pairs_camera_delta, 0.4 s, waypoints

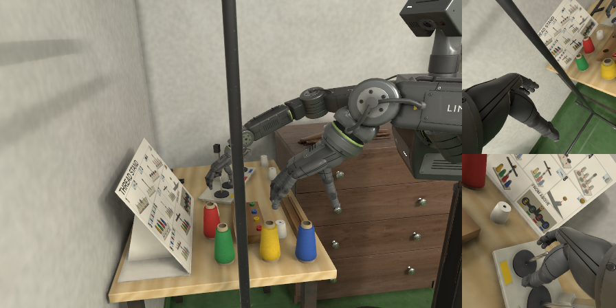R -38 115 1257, 5 93 37, -96 14 -22, 68, tips 13 0 105, 20 80 106, 5 80 105, -9 35 53, -18 34 47. L 131 82 580, 6 93 35, 97 3 -24, 81, tips 13 10 103, 18 -89 104, 3 -89 105, -11 -90 102, -24 -88 86. Base. Camera 605, -6 -93 -35

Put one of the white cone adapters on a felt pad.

R: position x=+34 y=-76 z=+22 rotation rx=-0.6 ry=+0.1 rz=+0.0 grip=-2 thumb thumb_x=+0 thumb_y=+0 thumb_z=+0 index index_x=+0 index_y=-1 index_z=+0 middle middle_x=+0 middle_y=-1 middle_z=+0 ring ring_x=+0 ring_y=+0 ring_z=+1 little little_x=+0 little_y=+0 little_z=+1 | L: position x=+0 y=+0 z=+0 | base forward=+0 left=+0 turn_left=+0.0
